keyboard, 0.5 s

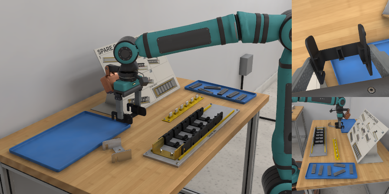R -69 566 1290, 0 100 0, -58 0 -82, 93. Camera 1504, -1 37 93, 100 2 0

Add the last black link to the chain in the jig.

> d114 f1 w42 q36 x10
